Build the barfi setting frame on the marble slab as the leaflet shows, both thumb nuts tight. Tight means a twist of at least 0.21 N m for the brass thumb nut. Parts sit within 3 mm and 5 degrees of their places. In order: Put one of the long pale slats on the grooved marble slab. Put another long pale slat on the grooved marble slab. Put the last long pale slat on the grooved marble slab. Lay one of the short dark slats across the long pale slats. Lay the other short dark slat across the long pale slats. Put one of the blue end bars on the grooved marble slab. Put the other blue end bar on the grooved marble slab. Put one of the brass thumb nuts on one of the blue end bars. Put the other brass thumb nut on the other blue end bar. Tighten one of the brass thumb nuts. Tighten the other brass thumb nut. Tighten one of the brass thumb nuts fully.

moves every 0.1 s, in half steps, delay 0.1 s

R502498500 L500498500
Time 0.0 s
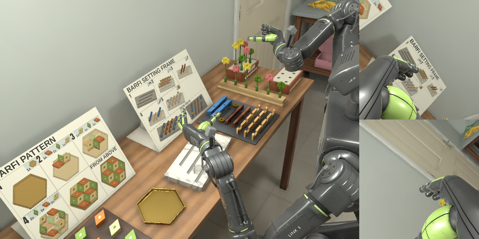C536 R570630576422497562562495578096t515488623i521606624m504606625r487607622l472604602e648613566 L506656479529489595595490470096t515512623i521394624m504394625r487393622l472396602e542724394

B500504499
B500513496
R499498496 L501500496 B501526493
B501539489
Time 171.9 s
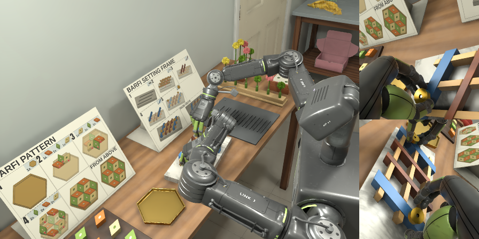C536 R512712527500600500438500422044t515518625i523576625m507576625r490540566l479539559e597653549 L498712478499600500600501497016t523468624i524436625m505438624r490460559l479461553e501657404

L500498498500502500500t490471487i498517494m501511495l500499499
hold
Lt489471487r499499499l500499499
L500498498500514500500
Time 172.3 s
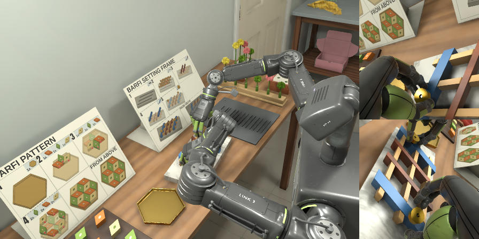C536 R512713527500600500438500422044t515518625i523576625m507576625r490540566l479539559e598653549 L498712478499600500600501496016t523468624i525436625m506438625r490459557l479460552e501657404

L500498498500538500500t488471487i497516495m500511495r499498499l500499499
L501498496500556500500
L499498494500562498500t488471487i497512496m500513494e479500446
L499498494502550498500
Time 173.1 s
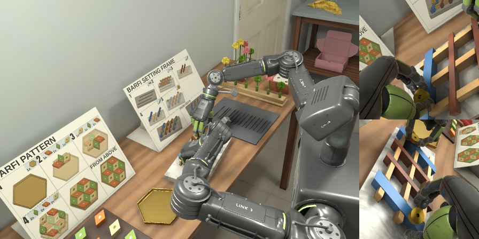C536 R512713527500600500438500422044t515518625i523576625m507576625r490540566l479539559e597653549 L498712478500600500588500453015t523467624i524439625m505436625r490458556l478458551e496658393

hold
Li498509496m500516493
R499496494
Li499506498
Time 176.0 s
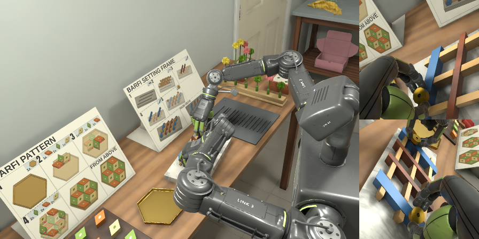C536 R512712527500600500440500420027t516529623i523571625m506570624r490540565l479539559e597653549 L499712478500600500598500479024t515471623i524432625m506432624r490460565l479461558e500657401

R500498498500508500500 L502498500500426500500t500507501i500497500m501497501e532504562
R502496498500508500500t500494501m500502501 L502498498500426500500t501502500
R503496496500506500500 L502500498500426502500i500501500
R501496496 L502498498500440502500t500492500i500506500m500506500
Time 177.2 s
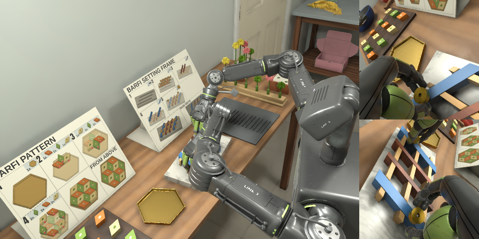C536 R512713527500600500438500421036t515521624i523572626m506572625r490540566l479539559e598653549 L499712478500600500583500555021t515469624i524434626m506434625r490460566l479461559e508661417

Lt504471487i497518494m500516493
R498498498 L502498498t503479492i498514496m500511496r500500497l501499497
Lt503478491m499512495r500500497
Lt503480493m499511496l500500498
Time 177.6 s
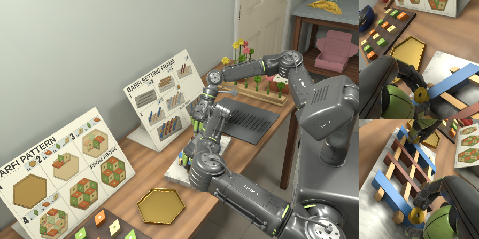C536 R512713527500600500438500421036t515521624i523572626m506572625r490540566l479539559e597653549 L499713478500600500583501555019t515469624i524435625m506435625r490460562l479460555e508661417

Lt503476491i498515495m499512495r500500497l500500498
Lt504473489i497516494m499514494l500500498
Rt500496500i500504500m500504500 L502498498500504500500t504472488i497517494r500499497l500499498
L502498498500524500500l500499498
R503496496 L501498496500544500500r500499498e483484471
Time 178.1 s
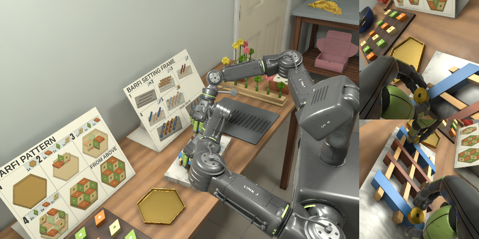C536 R512713527500600500438500421041t515519624i523575626m506575625r490540566l479539559e597653549 L499713478499600499587501549018t515468624i524435625m505436625r490459558l478459552e507660416

L501498496500554498500
L500498498500556498500
L500498498502556500500t499472488r500499499l500499499
L500498500502552500500
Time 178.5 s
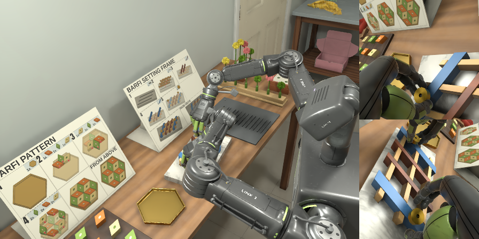C536 R512712527500600500438500421044t515518624i523576626m506576625r490540566l479539559e597653549 L499712477499600500599501510016t521468623i523435625m504438624r490459557l478459551e502658407

L500498502500534498500t494473489i498518494r500498499
Lm502509496
Lt490473489m502508496
hold
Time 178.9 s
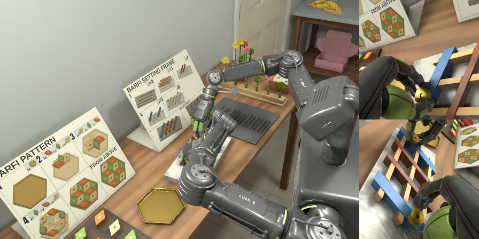C536 R512712527500600500438500421044t515518624i523576626m506576625r490540566l479539559e597653549 L499712477500600499600500496015t523468623i524435625m504440624r490457556l478458550e501658404

L501498504502502500500t489473488
hold
Lt488473488i497517494
hold
Lt487473488
L499498504500512500500
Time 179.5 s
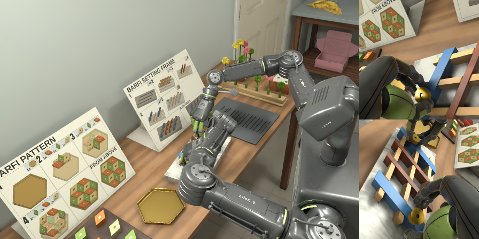C536 R512712527500600500438500421044t515518624i523576626m506576625r490540566l479539559e597653549 L499712477499600500600501496016t521468624i524435625m504439624r490457556l478458550e501658404

L499498506500532500500t487473488e492494478
L501498506502534498500
L500498502500520500500t487473487i498516494m501511495
Lt490473488i499514495m501514494
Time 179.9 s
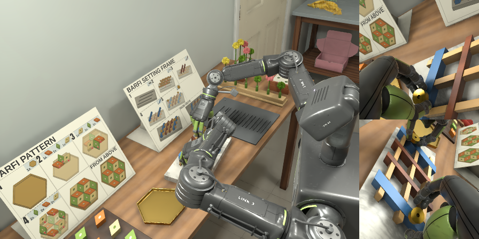C536 R512713527501600500438500421044t515518624i523576626m506576625r490540566l479539559e597653549 L499713479499600500598500479016t516468623i523440624m505434625r490457556l478458550e499657401

L499496494500502500500i499509497m501516493
hold
hold
hold
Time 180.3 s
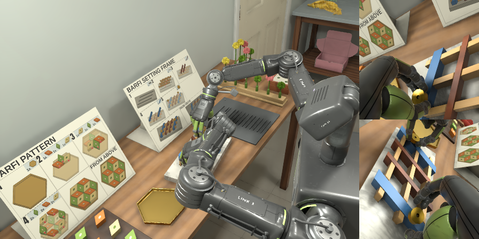C536 R512713527500600500438500421044t515518624i523576626m506576625r490540566l479539559e597653549 L499712479500600500598500478016t516468623i524440624m506434625r490457556l478458550e499657400

R501496496
hold
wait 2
L499498494500520500500
L497498493500536500500
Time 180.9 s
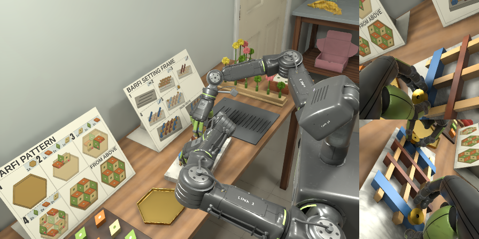C536 R512712527500600500438500421044t515518624i523576626m506576625r490540566l479539559e597653549 L499712479499600500596501473016t516468623i524440624m506434625r490457556l478458550e498657399

R501498496 L497496493500528500500
L496496489500510500500t491475488i499505498
hold
hold
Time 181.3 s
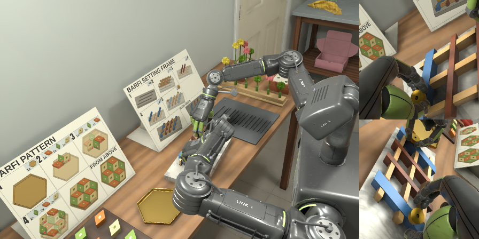C536 R512713527500600500438500421044t515518624i523576626m506576625r490540566l479539559e597653549 L499712479500600500592500461014t516466623i524442623m508434625r490457556l478458550e497658396

Rt500501500i500499500m500499500 L493496491500490500500t495487495i499502499m499509497
L493496491500480500500t500501500i500501500m500501500
L493498491498474502500t500502500i500498500m500498500
L495498491498476502500t500504500i500496500m500496500
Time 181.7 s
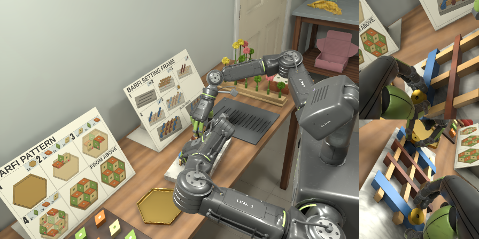C536 R512712527500600500438500421042t515519624i523575626m506575625r490540566l479539559e597653549 L499712479500600500596501471018t517469624i524441624m508432626r490457556l478458550e498658398

L497498491500484500500t498511500i501488501m500490500r500501502l500501501
Lt498514500i501484501m499488499r500503503l501502505
Lt498512501i500484501m499491500r500502506l500501504
Lt499505501i499493501m499499500r500501504l501502504
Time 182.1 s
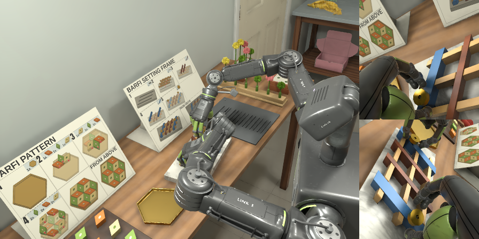C536 R511712526500600500438500421042t515519624i523575626m506575625r490540566l479539559e597653549 L498712478500600500598500478046t515483624i525423625m507420625r490460560l478460554e498658399

Lm499504500l500501504
Lt500498500i499502500r500499504l501501504
R502498500 Ll500500504
Li500501500l500500502
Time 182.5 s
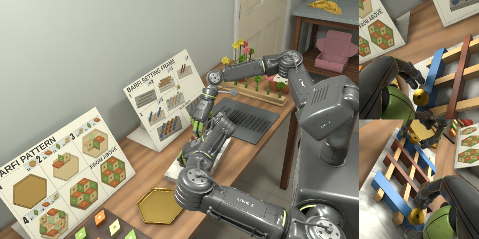C536 R512713527500600500438500421042t515519624i523575626m506575625r490540566l479539559e597653549 L498712478500600500598500478043t515482624i523424625m506424625r490459564l479461559e499658400

L501498496r500500502l500500501
R502498498 Lr500501501
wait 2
Rt500499500i500501500m500501500 Lt500501500i500499500m500499500
hold
R501482496500496500500 L500484498500496500500e507484505
R503458496500490500500 L500458498500488500500
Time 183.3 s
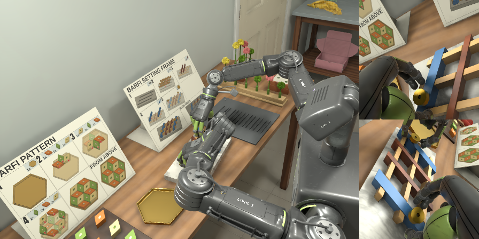C536 R512712527501600500439500421043t515518624i523576626m506576625r490540566l479539559e597653549 L498712478500600500598500479043t515482624i524424625m506424625r490460566l478461560e499657400

R511436498503482505500t500498500i500502500m500502500 L502436488504482503500t500502500i500498500m500498500
R527426496510478510500 L505426470509480508500
R543426495516478513500t500495500i500504500m500504500 L506426454516478511500t500505500i500496500m500496500
R558428494519478518500 L506430440524478514500e501448447
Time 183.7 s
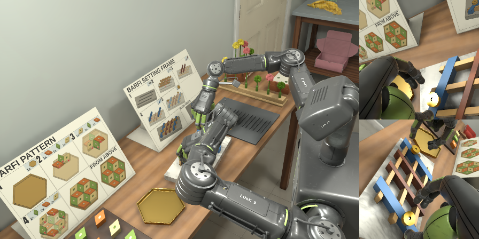C536 R515699527495600504450501414046t515516624i523578626m506578625r490540566l479539559e602651549 L499699475496600505600504492047t515484624i524422625m506422625r490460566l478461560e500649396

R564436495519480519500t500495500i500505500m500505500 L505438436526480515500t500505500i500495500m500495500e508436439
R564440495519480521500 L507440436524480514500e516432440
R555448497517482517500t500496500i500504500m500504500 L505448444520482512500t500504500i500496500m500496500e521442449
R543458497514486513500 L505458456517486509500i500498500m500498500
